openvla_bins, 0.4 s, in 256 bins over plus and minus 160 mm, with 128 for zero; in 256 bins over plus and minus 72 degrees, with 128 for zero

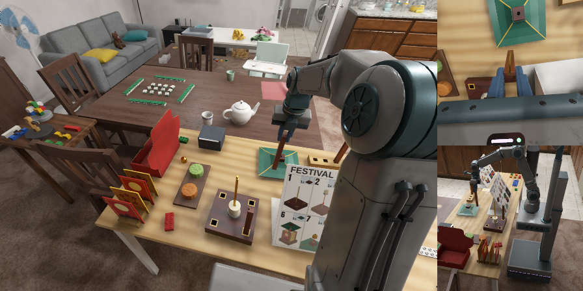R 231 -28 691, 2 65 76, 97 17 -17, 17. Base. Camera 725, 0 -72 -69

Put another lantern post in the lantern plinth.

52 145 96 129 129 129 1 128 128 128
